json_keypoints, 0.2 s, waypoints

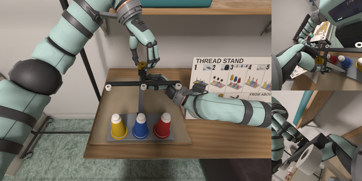R 487 -26 1033, -6 100 5, 100 6 0, 11, tips 13 26 104, 19 49 106, 4 50 105. L 486 -20 1104, 0 0 -100, 61 79 0, 24, tips 12 -21 105, 20 -58 105, 5 -58 105. Base. Head 0 31. Camera 209 -1 1273, 70 0 -71, 0 -100 0
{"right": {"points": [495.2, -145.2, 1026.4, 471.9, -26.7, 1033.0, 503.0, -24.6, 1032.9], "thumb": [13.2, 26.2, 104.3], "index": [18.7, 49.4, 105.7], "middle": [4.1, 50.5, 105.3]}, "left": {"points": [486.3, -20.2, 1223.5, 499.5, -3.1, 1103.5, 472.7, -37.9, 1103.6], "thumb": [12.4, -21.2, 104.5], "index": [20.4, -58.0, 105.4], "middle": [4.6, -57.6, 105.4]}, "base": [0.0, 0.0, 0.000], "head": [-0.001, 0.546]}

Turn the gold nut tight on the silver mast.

{"right": {"points": [496.0, -144.9, 1027.4, 477.1, -26.0, 1032.8, 497.0, -24.6, 1032.9], "thumb": [15.2, 43.2, 99.3], "index": [17.3, 36.9, 100.9], "middle": [3.3, 46.3, 103.9]}, "left": {"points": [486.4, -20.9, 1223.6, 493.7, 3.8, 1103.8, 478.1, -44.0, 1103.5], "thumb": [12.5, -18.6, 104.6], "index": [20.5, -62.1, 105.5], "middle": [4.6, -60.3, 105.4]}, "base": [0.0, 0.0, 0.001]}
